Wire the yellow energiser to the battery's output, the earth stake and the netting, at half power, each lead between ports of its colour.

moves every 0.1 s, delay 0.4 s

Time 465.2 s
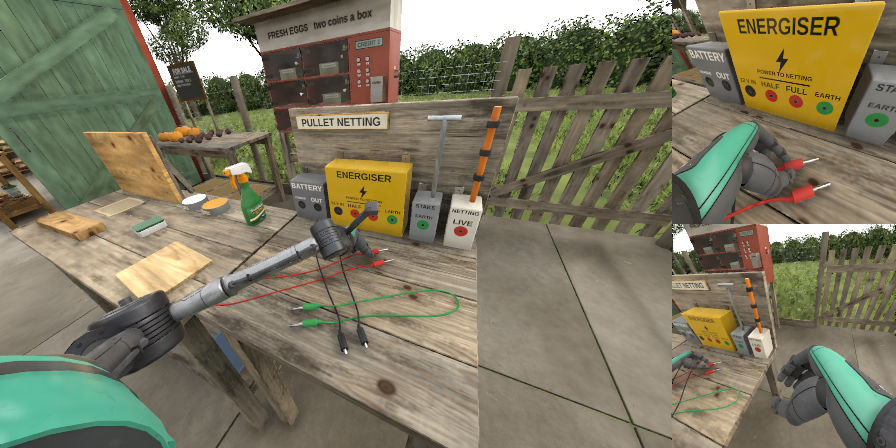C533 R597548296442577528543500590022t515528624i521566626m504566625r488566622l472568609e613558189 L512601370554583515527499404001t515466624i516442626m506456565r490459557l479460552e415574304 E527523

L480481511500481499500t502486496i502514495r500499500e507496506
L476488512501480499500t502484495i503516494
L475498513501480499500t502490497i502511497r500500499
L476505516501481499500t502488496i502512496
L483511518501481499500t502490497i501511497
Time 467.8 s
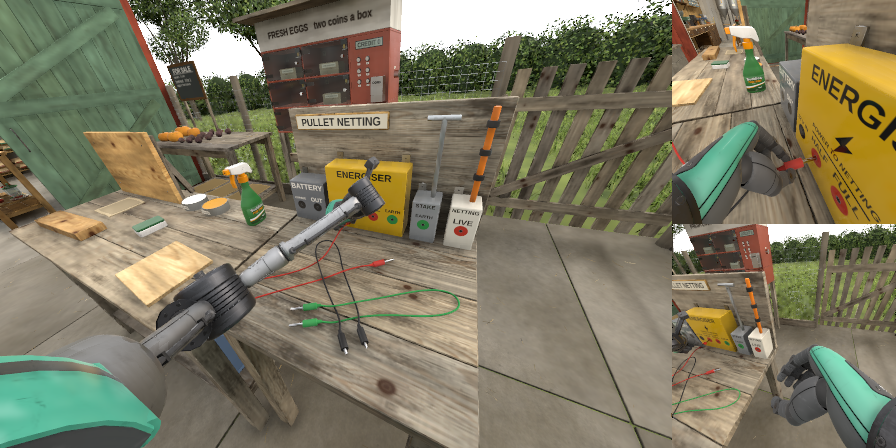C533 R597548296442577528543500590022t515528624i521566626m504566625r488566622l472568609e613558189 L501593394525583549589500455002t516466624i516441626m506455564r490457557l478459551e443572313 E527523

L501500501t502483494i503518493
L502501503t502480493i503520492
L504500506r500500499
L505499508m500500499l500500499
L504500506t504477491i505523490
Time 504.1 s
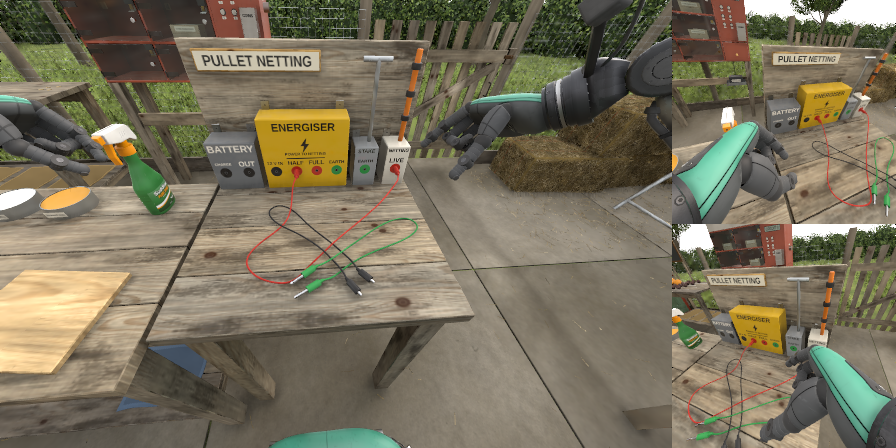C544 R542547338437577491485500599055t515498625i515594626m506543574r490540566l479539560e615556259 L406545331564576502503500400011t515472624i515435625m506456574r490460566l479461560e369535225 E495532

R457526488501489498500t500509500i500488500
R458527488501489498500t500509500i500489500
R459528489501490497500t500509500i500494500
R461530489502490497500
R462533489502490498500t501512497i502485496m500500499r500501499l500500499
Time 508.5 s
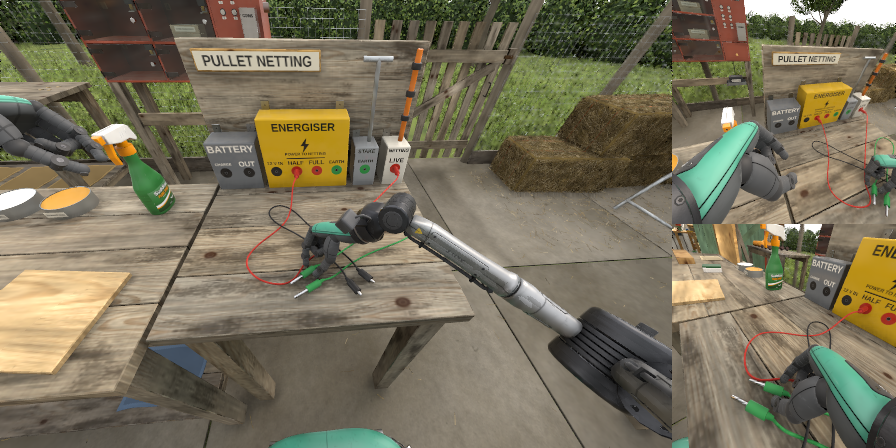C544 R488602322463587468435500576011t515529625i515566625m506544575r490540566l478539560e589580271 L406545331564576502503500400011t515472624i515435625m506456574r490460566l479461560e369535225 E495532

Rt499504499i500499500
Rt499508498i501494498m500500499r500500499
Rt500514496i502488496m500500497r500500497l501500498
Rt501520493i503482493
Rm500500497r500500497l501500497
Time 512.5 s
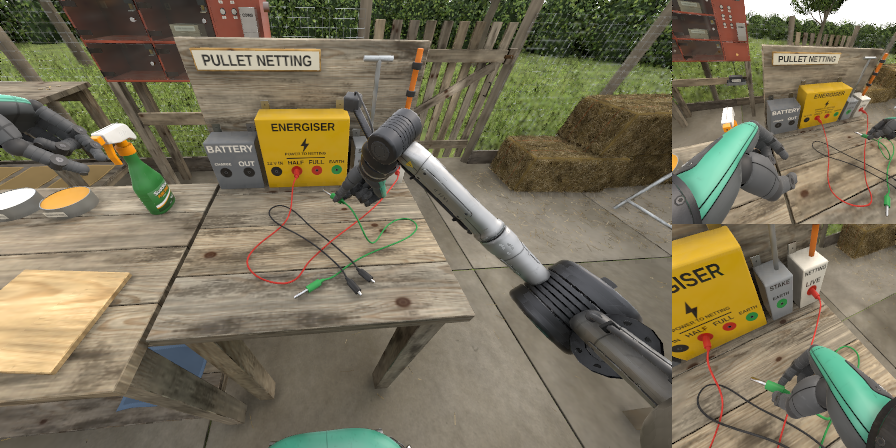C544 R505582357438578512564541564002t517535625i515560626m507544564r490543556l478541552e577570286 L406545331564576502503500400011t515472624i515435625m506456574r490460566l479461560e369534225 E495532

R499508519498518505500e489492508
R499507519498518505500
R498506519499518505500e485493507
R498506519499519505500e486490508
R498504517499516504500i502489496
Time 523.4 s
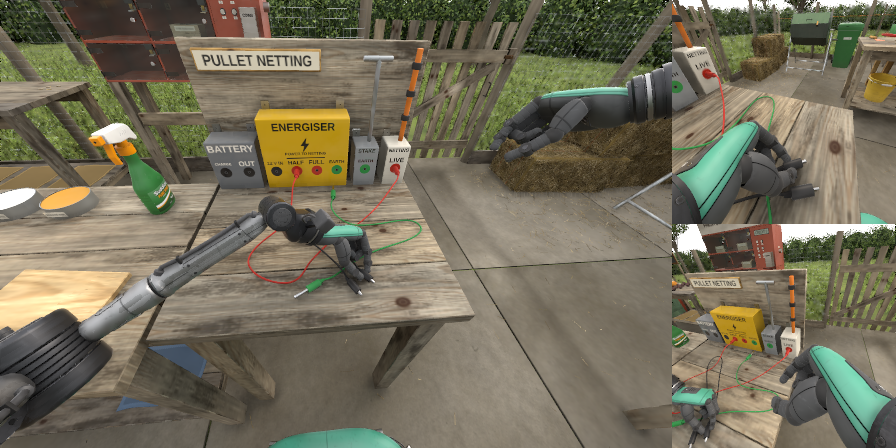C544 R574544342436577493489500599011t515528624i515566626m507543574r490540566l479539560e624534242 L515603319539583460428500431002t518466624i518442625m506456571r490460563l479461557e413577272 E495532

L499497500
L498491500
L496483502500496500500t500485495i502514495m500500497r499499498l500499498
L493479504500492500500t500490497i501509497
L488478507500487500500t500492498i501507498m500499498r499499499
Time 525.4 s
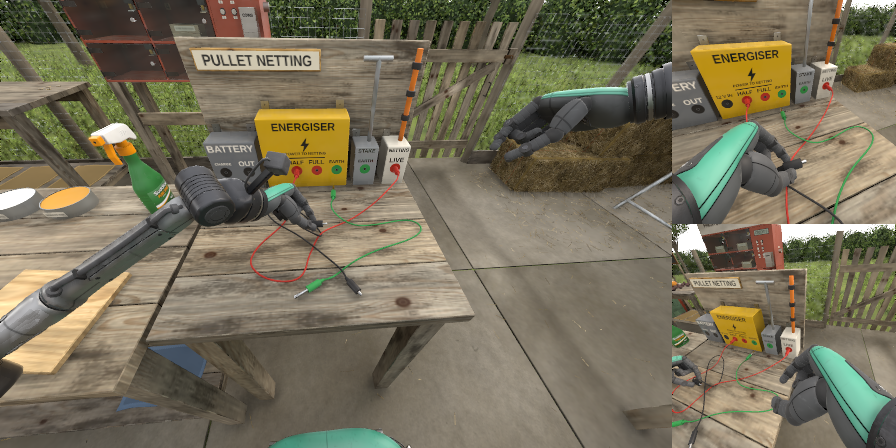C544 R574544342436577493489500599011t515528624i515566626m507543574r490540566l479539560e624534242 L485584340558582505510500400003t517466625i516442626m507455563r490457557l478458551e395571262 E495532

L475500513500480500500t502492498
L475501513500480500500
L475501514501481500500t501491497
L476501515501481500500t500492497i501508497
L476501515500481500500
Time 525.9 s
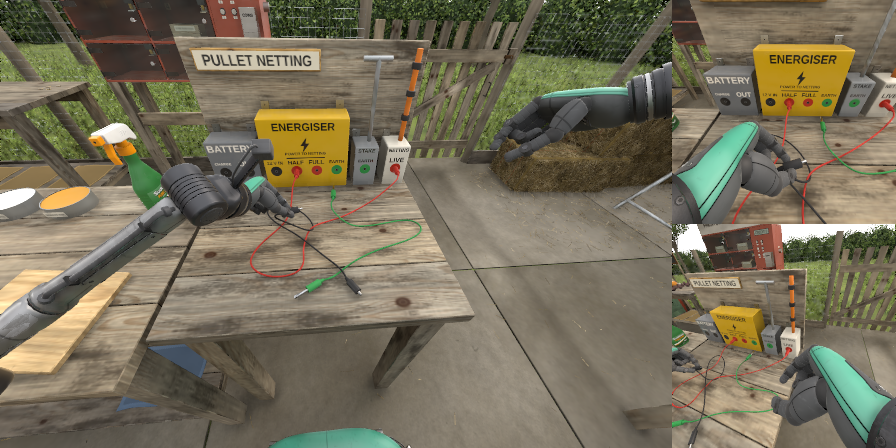C544 R574544342436577493489500599011t515528624i515566626m507543574r490540566l479539560e624534242 L471584348552581525544499410003t517466625i516442626m507455563r490457557l478458551e395572261 E495532

L476501515500481500500e507499508
L477502515500481500500e508499509
L477503516501480500500e510500510
L478504517501480500500
L479504518500481500500
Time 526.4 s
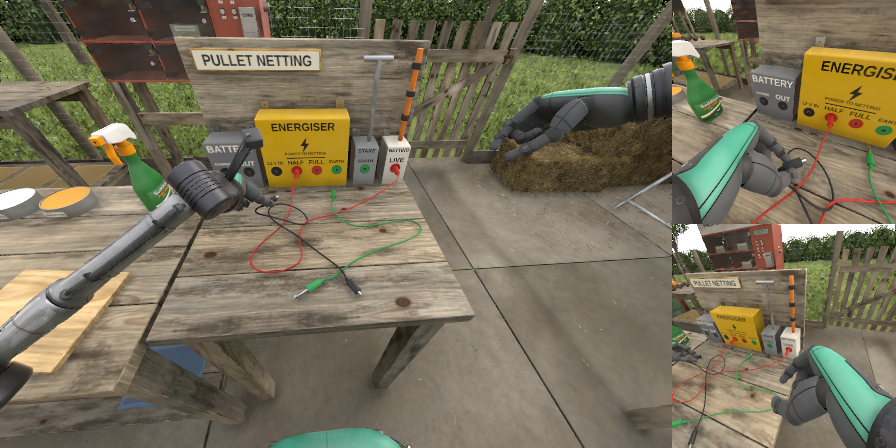C544 R574544342436577493489500599011t515528624i515566626m507543574r490540566l479539560e624534242 L457585357540581542573500431003t518467624i516442625m507455563r490457557l478458551e398573263 E495532

L481505519500481500500
L482506521501481500500
L485507523501481500500t499492498
L488507524500480500500
L493506523500480500500t499490498i501510497
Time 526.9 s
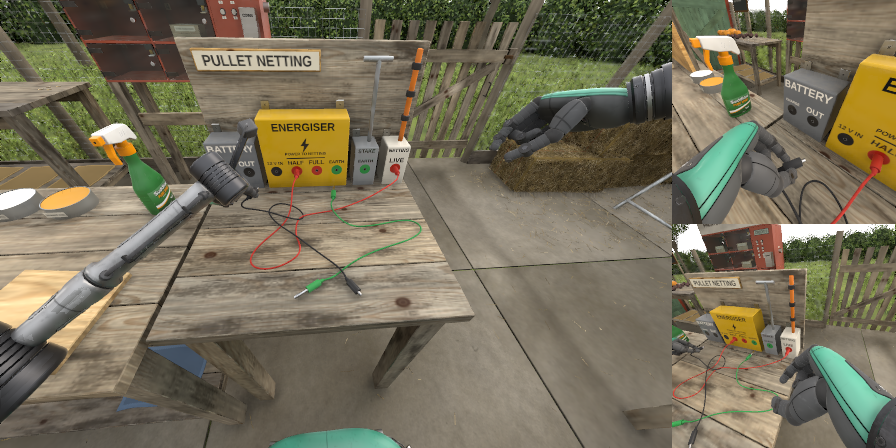C544 R574544342436577493489500599011t515528624i515566626m507543574r490540566l479539560e624534242 L446587366525581553591500458003t518467624i516442625m507455563r490457557l478458551e403573268 E495532

L496504522501481500500t500488497i502511497r500499499
L498502517501485500500t500486496i502513496
L499500512501489500500t501485495i503515494
L500499506500494500500t500487496i502514495
Lt499493498i501508497
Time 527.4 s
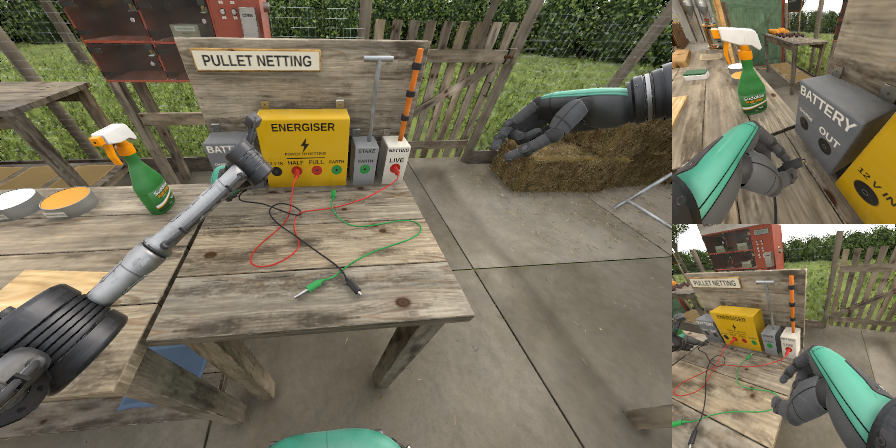C544 R574544342436577493489500599011t515528624i515566626m507543574r490540566l479539560e624534242 L439591379505581559600500493003t518466625i516442625m507455563r490457557l478458551e417572277 E495532

hold
Lt500492498
L499500500
L499498504501502500500e496497501
L499497508502504500500e496496501
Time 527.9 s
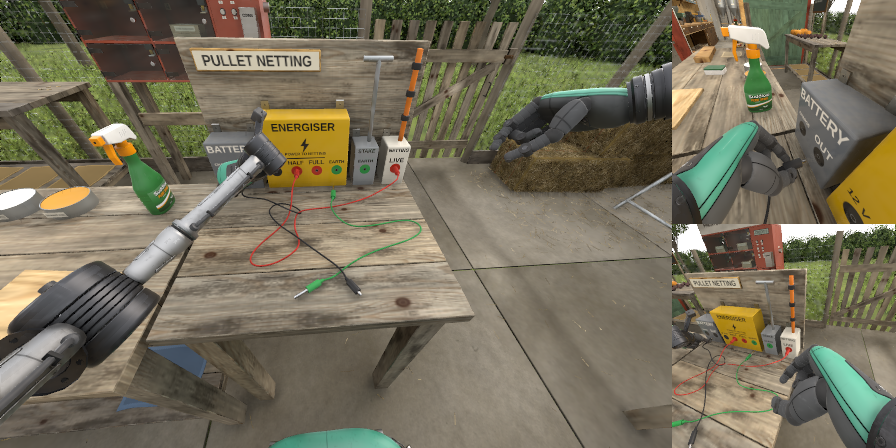C544 R574544342436577493489500599011t515528624i515566626m507543574r490540566l479539560e624534242 L439591383496580559600500507003t517466625i516442625m507455563r490457556l478458551e426568283 E495532

L499497509e500495502
L499498509
L500499509
L500500507
L499500505
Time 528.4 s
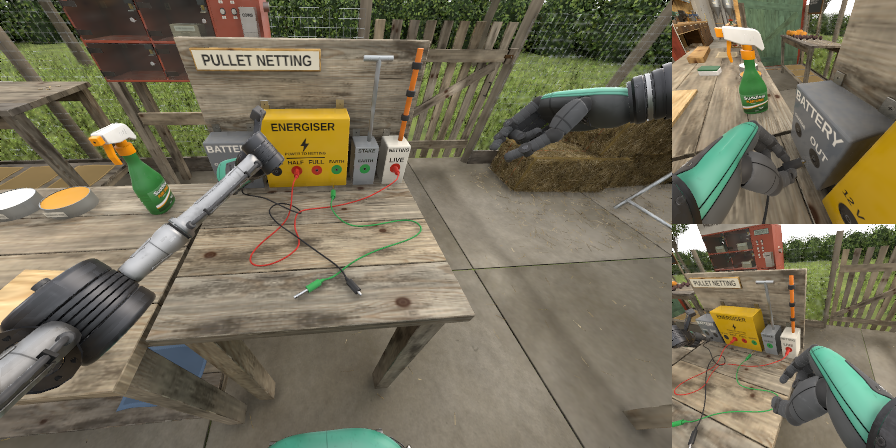C544 R574544342436577493489500599011t515528624i515566626m507543574r490540566l479539560e624534242 L439590386498579561600500503003t517467625i516442625m507455563r490457556l478458551e426566284 E495532

L499499504
hold
Lt501490497i501510497
Lt502488496i502512496
Lt502487496i502513496
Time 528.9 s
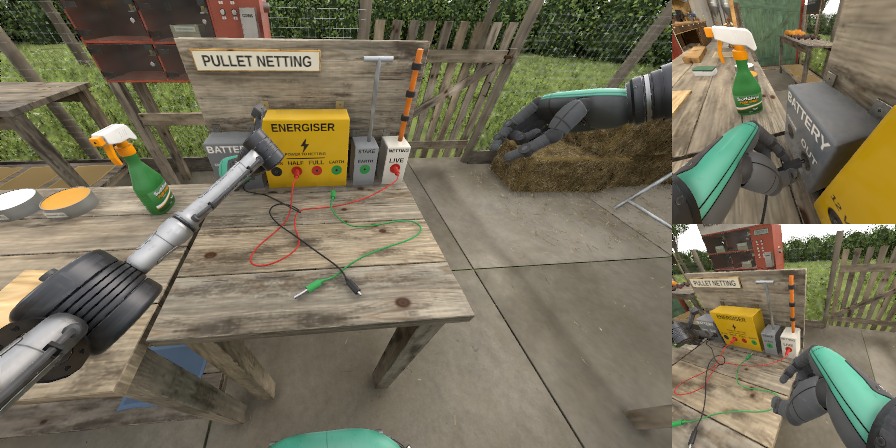C544 R574544342436577493489500599011t515528624i515566626m507543574r490540566l479539560e624534242 L438590389499579561600500503003t517467625i516442625m507455563r490457556l478458551e428564285 E495532

Lt502482494i503518493
L500500503t503473489i505527487r500501501
L500500504t504468485i507532483
L500500505t505467485r499500500
L500500506i507532483
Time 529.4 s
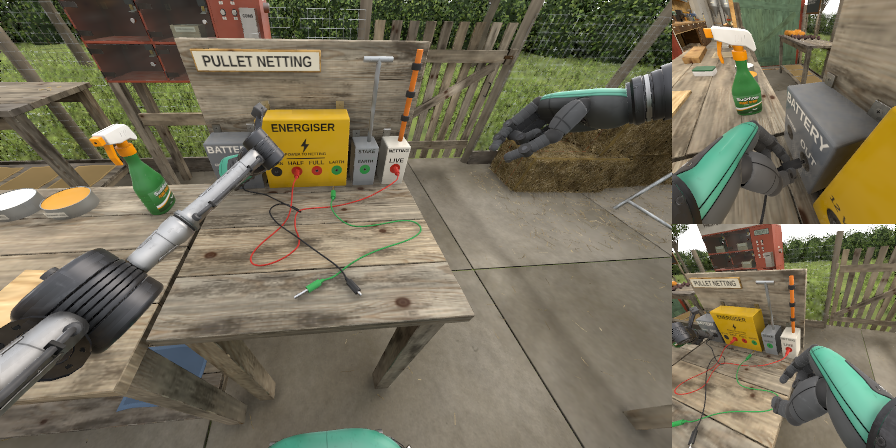C544 R574544342436577493489500599011t515528624i515566626m507543574r490540566l479539560e624534242 L438590390499579561600500503002t517466625i516442625m507455563r490457556l478458551e428564285 E495532

L501500506t505468485
L501501504
L500502502
L499503500
hold
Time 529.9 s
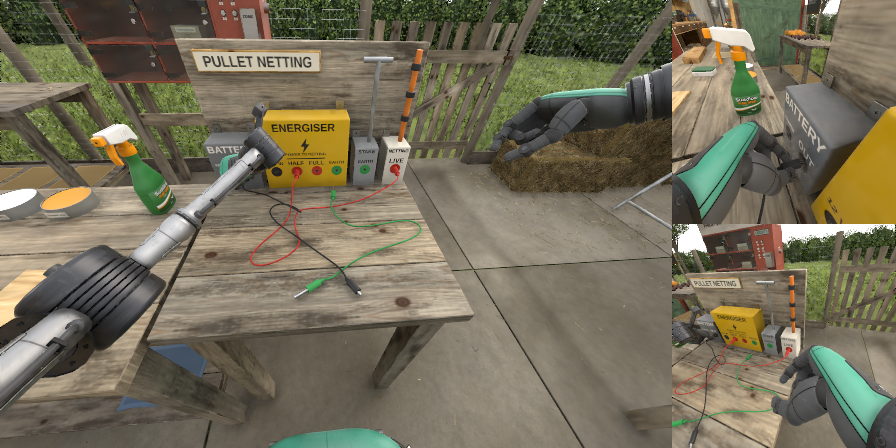C544 R574544342436577494489500599011t515528624i515566626m507543574r490540566l479539560e624534243 L438590391498580561600500503001t516465624i516442625m507455563r489457557l478458551e429564286 E495532

hold
hold
Lt502483494i503517493
Lt499500500i500501500
Lt500501500i500499500
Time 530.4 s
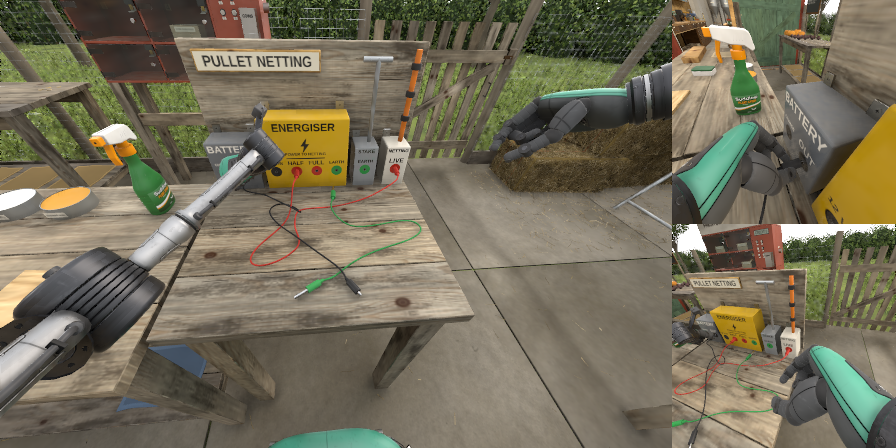C544 R574544342436577493489500599011t515528624i515566626m507543574r490540566l479539560e624534242 L438591390499579561600500503001t517465624i516442625m507455563r489457556l478458551e429564286 E495532

Lt500501500i500499500
Lt501501500i500498500
Lt501502500i500498500
Lt500504499i499495499m500502503r500500502l501502502
Li499497500m500501504r501503504l500501503
Lt499502500m500501508r501502506l500502506
Lr500500504
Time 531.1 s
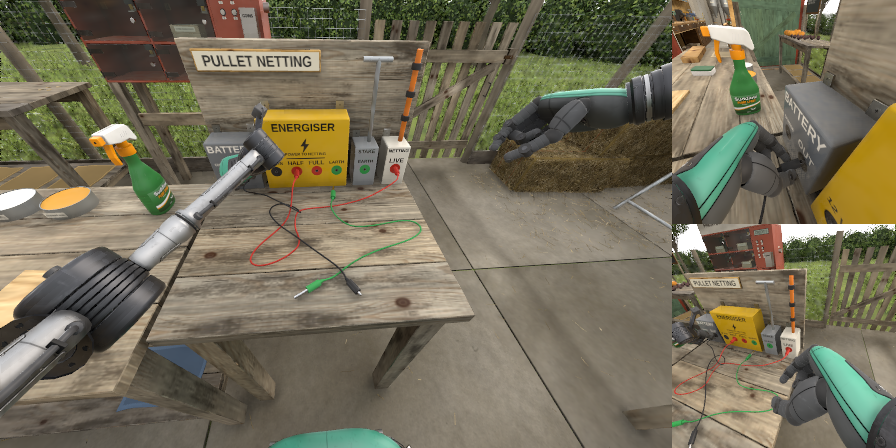C544 R574544342436577493489500599011t515528624i515566626m507543574r490540566l479539560e624534242 L438591391499579561600500503005t516468625i516439626m507455563r489457556l478458551e429564286 E495532

L500500497499499500500r500500504l500500503
L501502493498498500500t499499500m500500502l501500502
L501503491497498500500m500500502r500500502
L501503490496498500500m500500502r500500502
L501502492497498500500l500500501
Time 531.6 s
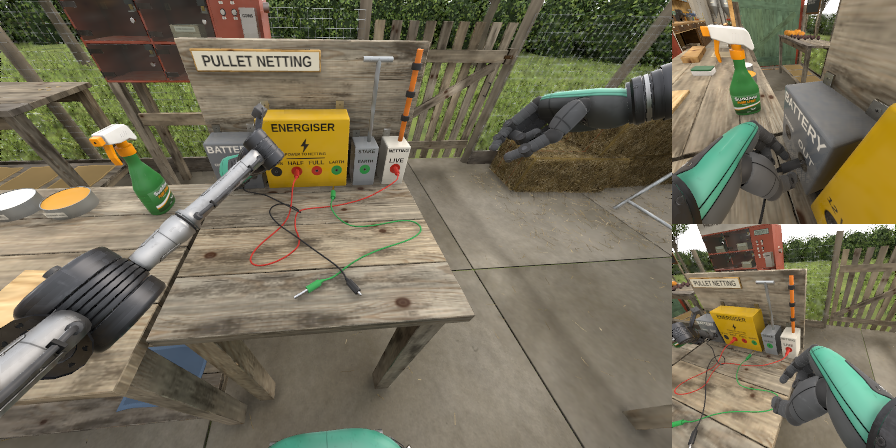C544 R574544342436577493489500599011t515528624i515566626m507543574r490540566l479539560e624534242 L438591390498580560600500503010t516471624i515436626m507457571r490459563l478461558e429564286 E495532

hold
L500500499
L500500499499500500500
hold
L500499500
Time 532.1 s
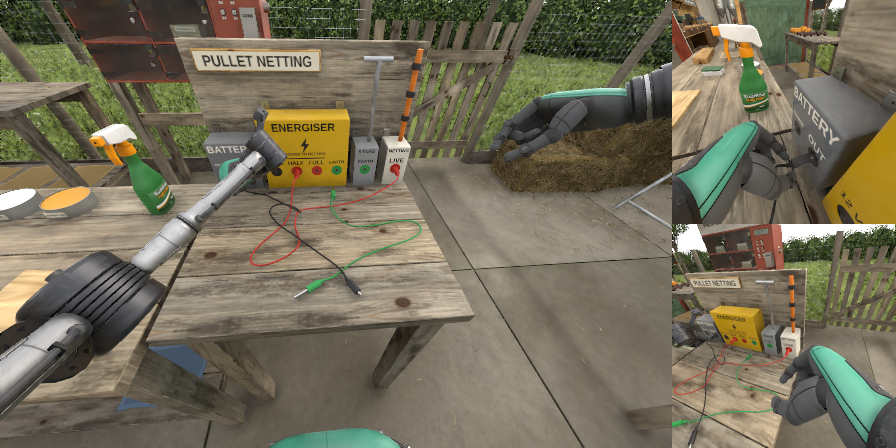C544 R574544342436577493489500599011t515528624i515566626m507543574r490540566l479539560e624534242 L439592386496582557600500507009t515471624i515436626m507457574r490459566l479461559e429565285 E495532

Lt500495500i501506500
hold
Lt500495500i501507500
Lt500496500i501507500
Lt500496500i501507500
Lt500496500i501506499
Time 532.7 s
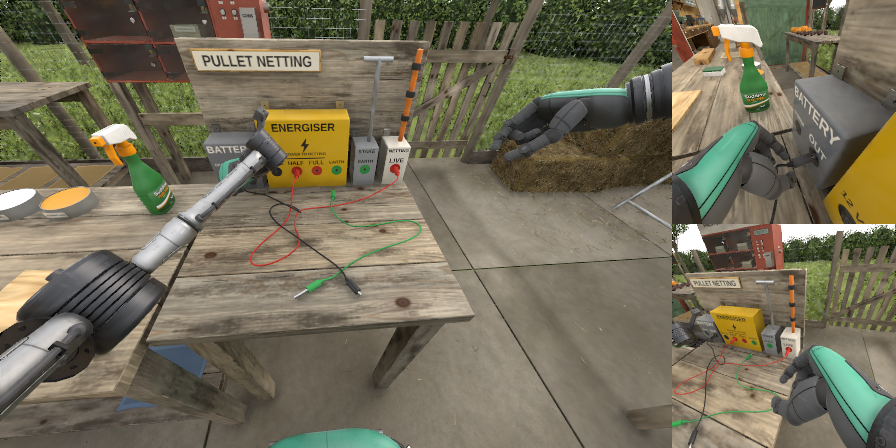C544 R574544342436577493489500599011t515528624i515566626m507543574r490540566l479539560e624534242 L439592386496583556600500507005t515468624i515439626m507457574r490459566l478461560e429565285 E495532

L500499501t500498499
L499497502t500492498i501509497m500500499r500500499l501500499
L500496504t501489496i502511496m500500497r500500497l501500497
L501497505t502487496i502511496
L502498506t502485496i502513495m500500497r500500497l501500497
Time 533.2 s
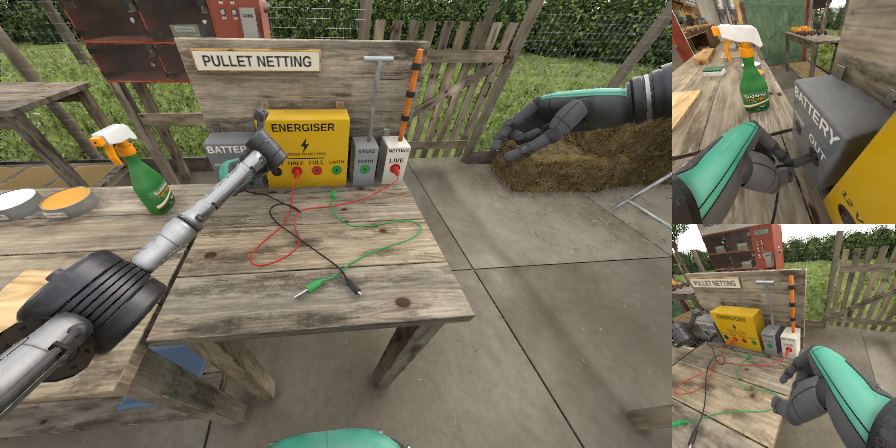C544 R574544342436577493489500599011t515528624i515566626m507543574r490540566l479539560e624534242 L439592386496583556600500507000t515465625i517447626m507457574r490459566l478461560e429565285 E495532

L502499507501500500500t502484496i502513495m500500497r500500497l500500498
L502500508m500500497l500500498
L501500510t503483495i503513495m500500497r500500497l500500498
L501500511
L501500512t503483495i502514495m500500497r500499497l500499498
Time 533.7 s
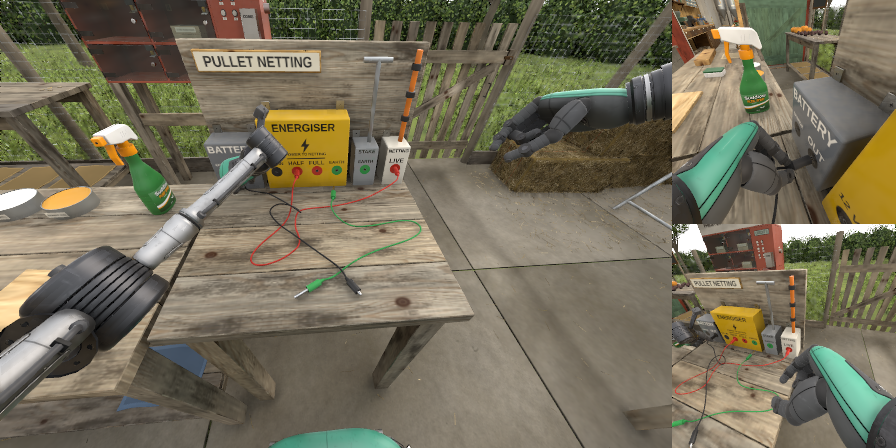C544 R574544342436577494489500599011t515528624i515566626m507543574r490540566l479539560e624534243 L439591387496583555600500507000t514465625i517450625m507457570r490459562l479461556e431564287 E495532

L503499514
hold
Lm500499498r499499498l500499498
hold
hold
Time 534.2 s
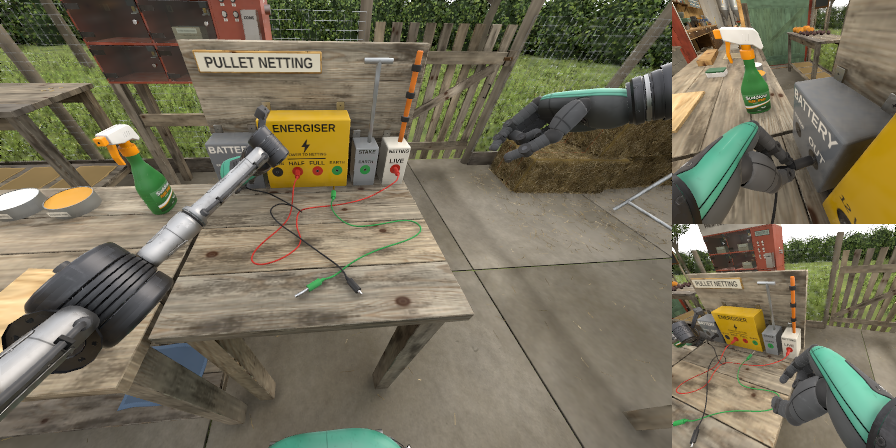C544 R574544342436577494489499599011t515528624i515566626m507543574r490540566l479539560e625534243 L438592388495583555600500509000t514465625i522451625m507457565r490459558l479460553e432563288 E495532

L502499505t502486496i497512495r500499500l500500501
L499500498t501495498i496503498m500501504r500501504l500500503
L499501497t501505499i496491500m500501509r500502508l501502507
L500499494t501509499i498484500m499500508l500501505
L500491489t501510500i497483500m499500506r500500504
L500486485t500506500i497491500m500500504r500500502l500500502
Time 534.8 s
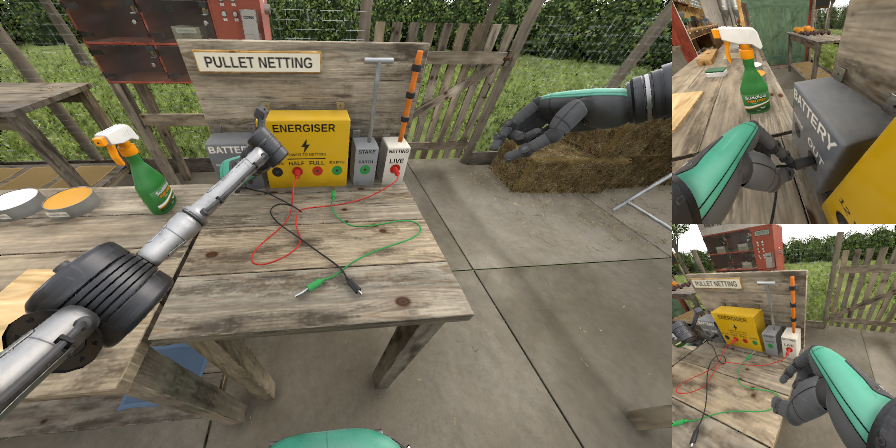C544 R574544342436577494489500599011t515528624i515566626m507543574r490540566l479539560e625534243 L438592388495583556600500508000t514463625i520450626m507456563r490458556l478459552e430564286 E495532

L502485484i498498500m500500502r500500502e487501496
L504485483500501500500i500501500
L506485482500504500500
L508486480499508500500l501501501
L511488480499513500500
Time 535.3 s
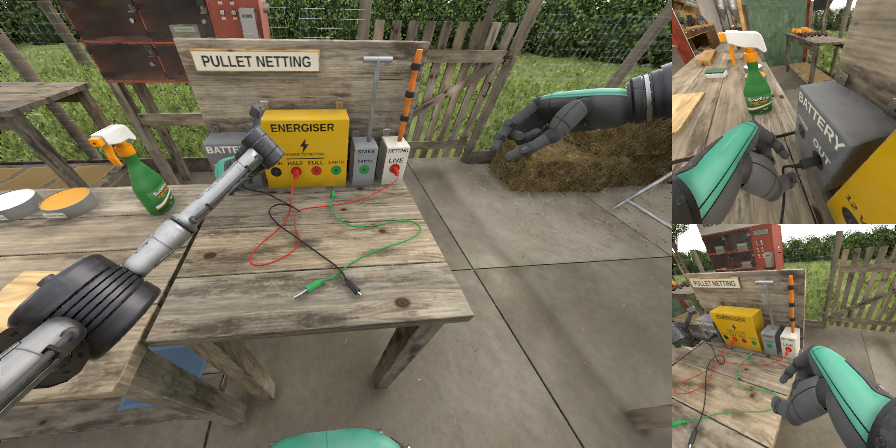C544 R574544342436577493489500599011t515528624i515566626m507543574r490540566l479539560e624534242 L438588382496583556600500507011t515472624i515434625m506457574r490460565l478460558e425566284 E495532

L513490480500517500500
L515492481500519500500
L516493482500520501500
L517494482500520501500
L517496482499519500500e482502488
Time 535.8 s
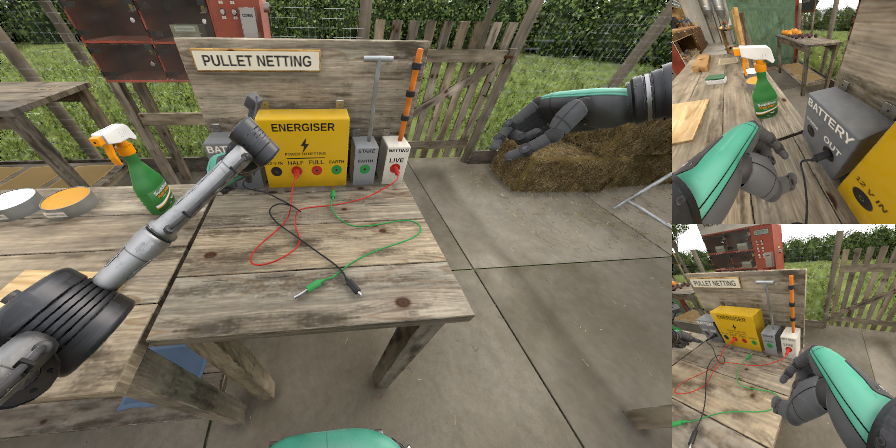C544 R574544342436577493489500599011t515528624i515566626m507543574r490540566l479539560e624534242 L442581373503583556600500495012t515472624i515434625m506457574r490460566l479461560e418569280 E495532

L518496483499519500500e483500488
L518497483500519500500
L518496484500519500500
L518497484500519500500
L519497484500519500500
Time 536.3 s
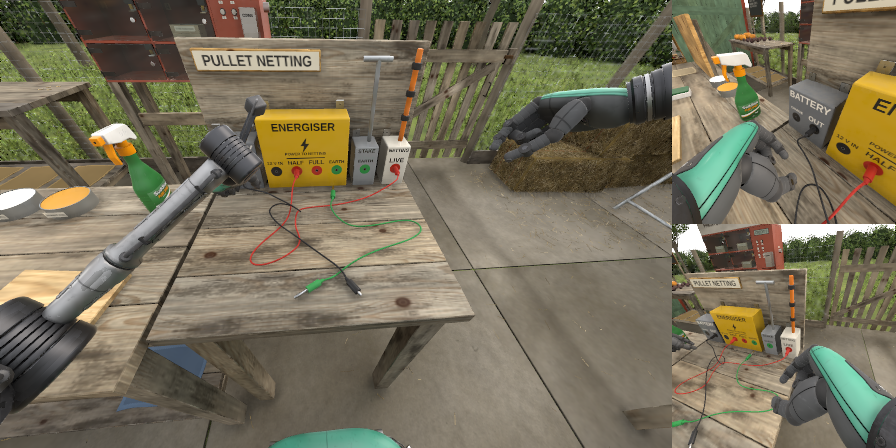C544 R574544342436577493489500599011t515528624i515566626m507543574r490540566l479539560e624534242 L452577362523583551591501458012t515472624i515434625m506457574r490460566l479461560e406572272 E495532

L519498484499519500500
L519498484499520500500
L519498484500520500500e489497492
L519499484500519500500
L519499485500519500500
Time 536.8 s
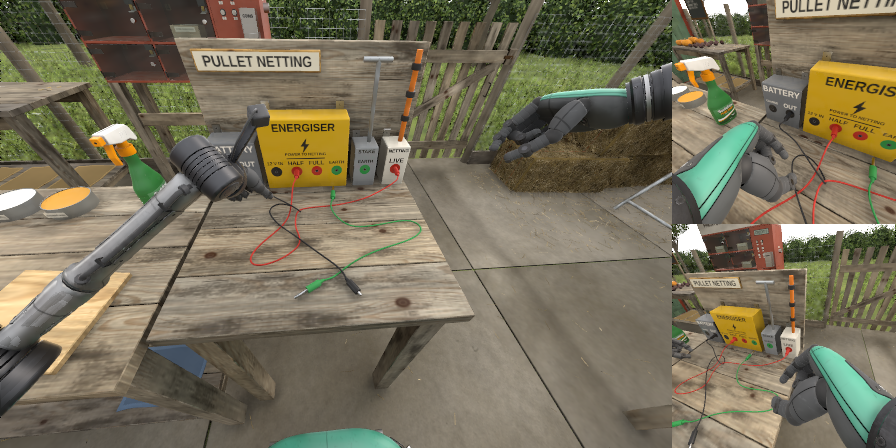C544 R574544342436577493489500599011t515528624i515566626m507543574r490540566l479539560e624534242 L461576354538583541573501431012t515472624i515434625m506457574r490460566l479461560e401573267 E495532

L520499485500519499500
L520499485500519499500
L520499485500520500500
L520500485500520500500
L520501485500519500500
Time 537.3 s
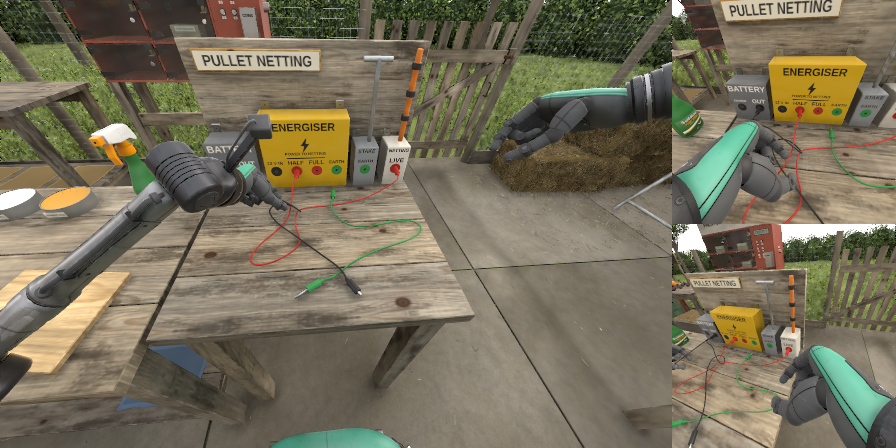C544 R574544342436577493489500599011t515528624i515566626m507543574r490540566l479539560e624534242 L473575344551583523540501409012t515472624i515434625m506457574r490460566l479461560e396572263 E495532

L520502485499519500500
L520502485499519500500
L520502486500519500500
L521503486500519500500e503498505
L521505486500519500500
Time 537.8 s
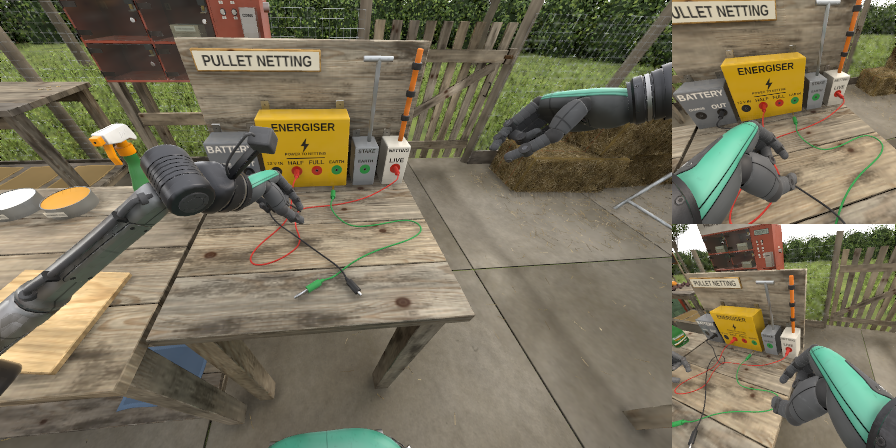C544 R574544342436577493489500599011t515528624i515566626m507543574r490540566l479539560e624534242 L484576335556583504506501400012t515472624i515434625m506457574r490460566l479461560e396572262 E495532

L520507486500519500500
L519509486500519500500
L518511487500519500500
L517515488500519500500
L515518490500519500500
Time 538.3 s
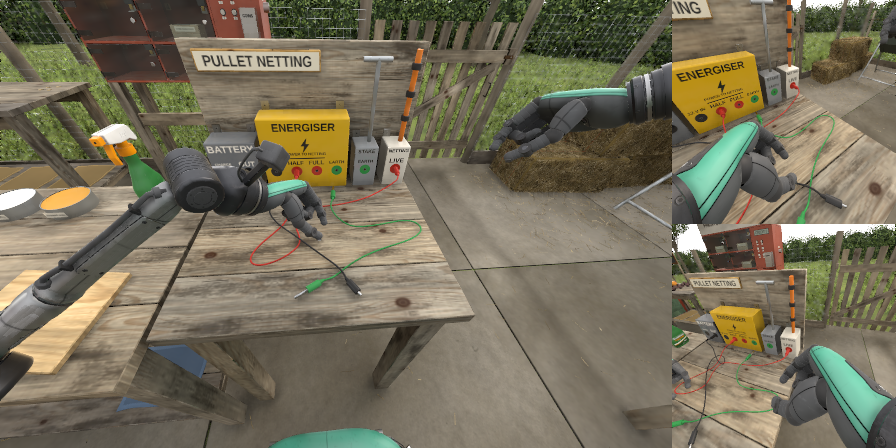C544 R574544342436577493489500599011t515528624i515566626m507543574r490540566l479539560e624534242 L495578326553583484470500404012t515472624i515434625m506457574r490460566l479461560e398572265 E495532

L512520492500519500500
L509520494500519500500
L506519496500519500500
L504516496500515500500
L503513496500511500500
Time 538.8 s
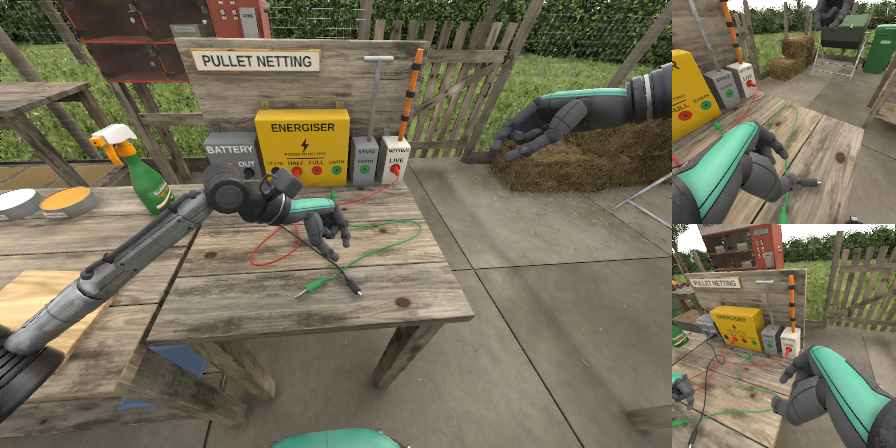C544 R574544342436577493489500599011t515528624i515566626m507543574r490540566l479539560e624534242 L504586319544583466439500421012t515472624i515434625m506457574r490460566l479461560e404575268 E495532

L502507498500506500500
hold
hold
hold
hold
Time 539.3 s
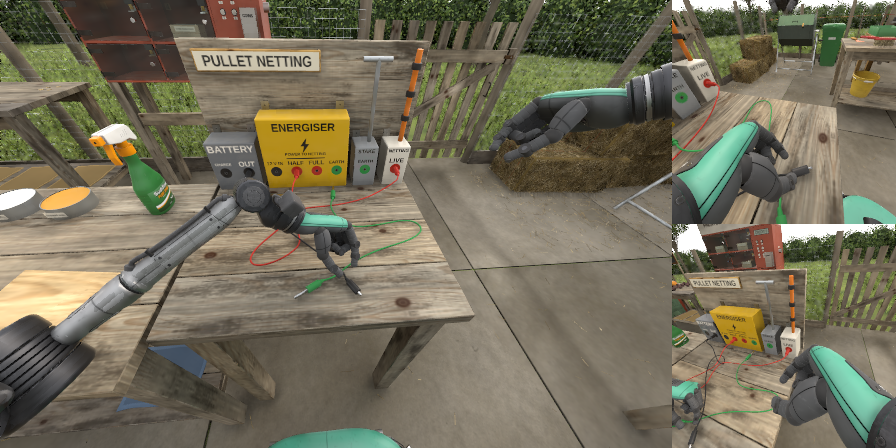C544 R574544342436577493489500599011t515528624i515566626m507543574r490540566l479539560e624534242 L506595316533583455420500441012t515472624i515434625m506457574r490460566l479461560e409576270 E495532

L503504496
L506509492500499500500
L505515492
L503519495
L501516498
L500511500
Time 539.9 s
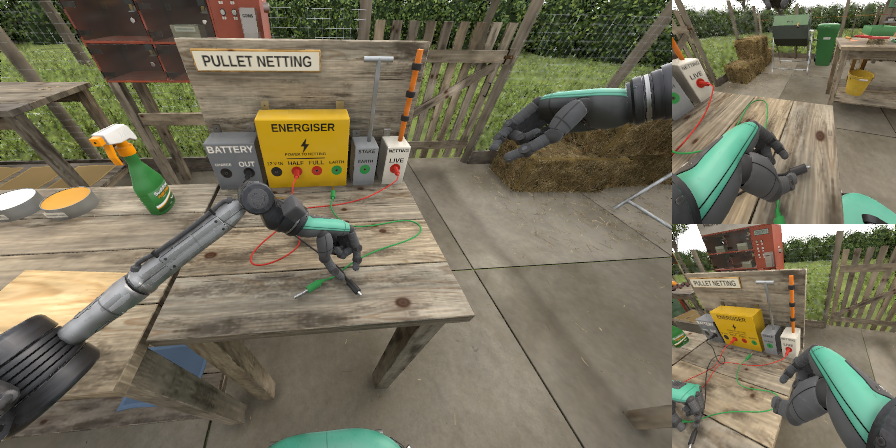C544 R574544342436577493489500599011t515528624i515566626m507543574r490540566l479539560e624534242 L507596314533583455420500441012t515472624i515434625m506457574r490460566l479461560e410577269 E495532

L500505500
Lt499499500
Lt499498500i500503500
Lt499493499i500507499m500500498r500500498l500499498
Lt500488497i502512497m500500497r500500497l501500497
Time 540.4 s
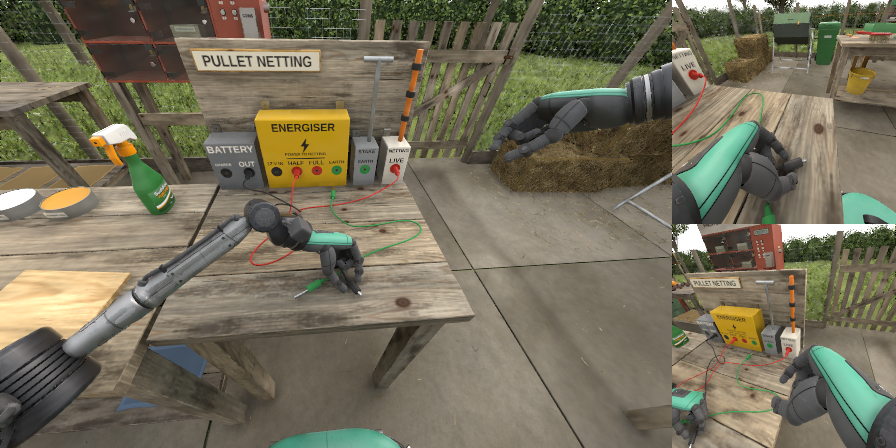C544 R574544342436577493489500599011t515528624i515566626m507543574r490540566l479539560e624534242 L508603313533583456420500440012t516473624i516434625m506457574r490460566l479461560e410580267 E495532

Lt500484495i502515495m500500497l501500497
Lt500486496i502512496m500500497r500500497l501500497
Lm500500497r500500497
Lm500500497l500500498
Lt499487496i501512496m500500497r500500497l500500498
Li501513496m500500497l500500498
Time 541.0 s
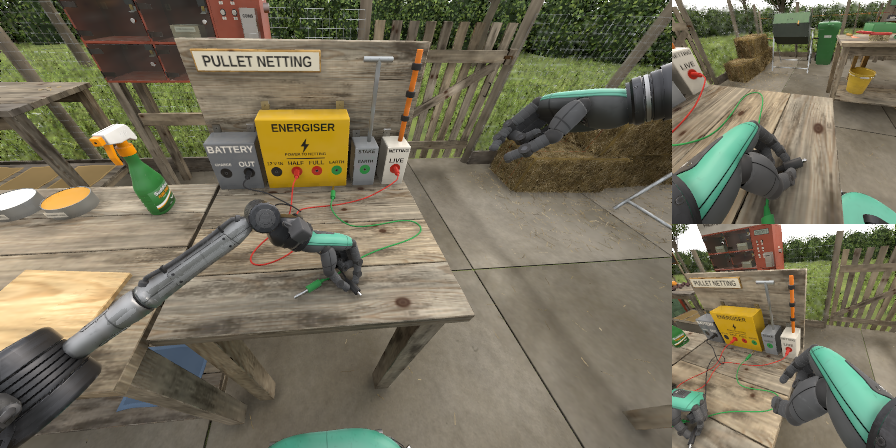C544 R574544342436577493489500599011t515528624i515566626m507543574r490540566l479539560e624534242 L508603313533583455420500440002t517466623i516442624m506456570r490460563l479461556e410580267 E495532

L500501500
L500497501m500500497r500499498l500499498
L499490501
L497482503500496500500t500489497i502510496m500499498
L494478506500491500500t500494499i501505498m500499498r500499499l500499499
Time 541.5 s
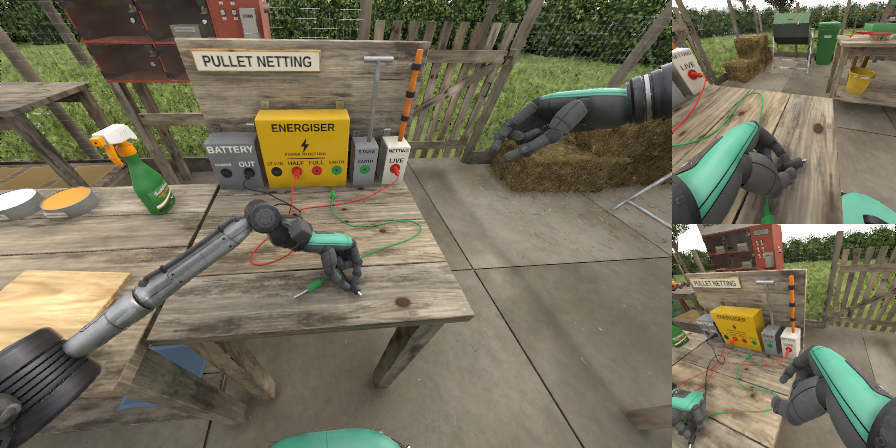C544 R574544342436577493489500599011t515528624i515566626m507543574r490540566l479539560e624534242 L508603313533583456420500440002t517466623i516442624m506456566r490460559l479461553e410580267 E495532

L492479508500487500500t501496499i501504498m500499499
L490481510499483499500r500498499l500499500
L488484512499481499500t501494499i501505499m500500501
L486487513500481500500
L486488515500481500500
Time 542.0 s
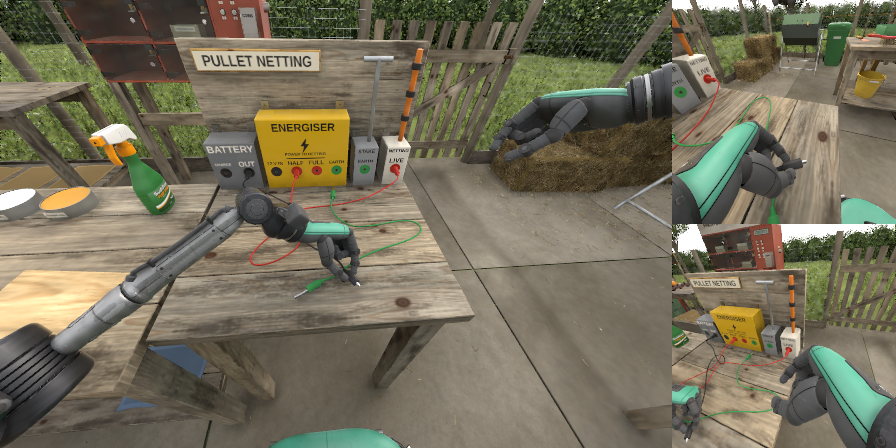C544 R574544342436577493489500599011t515528624i515566626m507543574r490540566l479539560e624534242 L506595316538583460427500431003t516466624i516441624m506455563r490459557l478459551e407577267 E495532

L485490516500481500500i500507498
L485492516500481500500
L484493516500481500500
L484494516500481499500
L484495515500481499500e494497497
